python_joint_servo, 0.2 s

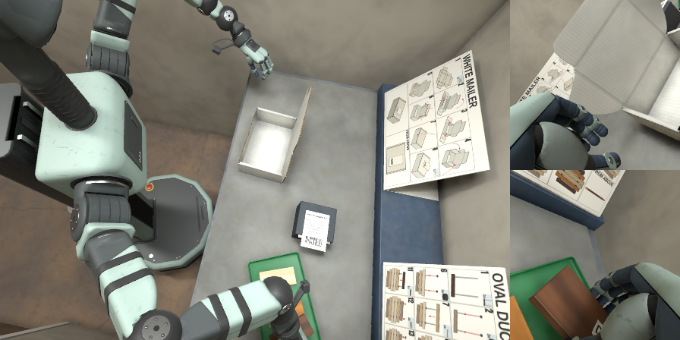R joints 138 55 19 94 65 14 7, 470 -533 919, 1 0 -100, 37 -93 1, 46, tips 13 8 105, 17 66 105, 3 66 105, -11 66 102. L joints 152 45 -7 111 -21 -15 -72, 513 263 986, 23 -21 -95, -68 67 -31, 19, tips 13 -24 105, 18 -55 105, 4 -55 105, -10 -56 102. Torso joints 705. Base. Camera 347 -388 1744, 11 37 -92, 99 -16 5
right.servo_j([2.415, 0.966, 0.337, 1.642, 1.126, 0.245, 0.122])
right.gripper.move(0.046)
right.move_thumb(0.013, 0.008, 0.105)
right.move_index(0.017, 0.066, 0.105)
right.move_middle(0.003, 0.066, 0.105)
right.move_ring(-0.011, 0.066, 0.102)
left.servo_j([2.658, 0.777, -0.120, 1.940, -0.360, -0.256, -1.262])
left.gripper.move(0.019)
left.move_thumb(0.013, -0.024, 0.105)
left.move_index(0.018, -0.055, 0.105)
left.move_middle(0.004, -0.055, 0.105)
left.move_ring(-0.010, -0.056, 0.102)
torso.move(0.705)
base.move(0.000, 0.000, 0.000)

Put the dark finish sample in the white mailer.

right.servo_j([2.501, 1.030, 0.339, 1.809, 1.120, 0.325, 0.033])
right.gripper.move(0.031)
right.move_thumb(0.012, 0.029, 0.102)
right.move_index(0.017, 0.054, 0.103)
right.move_middle(0.003, 0.059, 0.104)
right.move_ring(-0.010, 0.063, 0.101)
left.servo_j([2.657, 0.777, -0.119, 1.939, -0.361, -0.255, -1.264])
left.move_thumb(0.013, -0.023, 0.105)
